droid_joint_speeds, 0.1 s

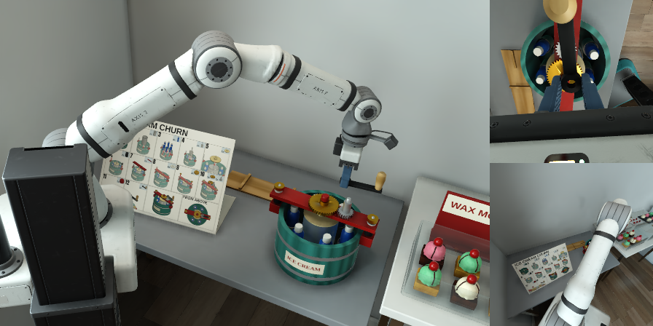R joints 91 49 66 0 65 28, 44 -677 1055, 0 0 -100, -87 49 0, 27. Torso joints 599. Base. Camera -898 -158 1852, 78 -20 -59, -21 -98 6

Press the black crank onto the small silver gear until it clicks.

[0.05, 0.35, -0.56, 0.01, 0.25, 0.50, 1.00, 0.000, 0.000, 0.000, 0.00]
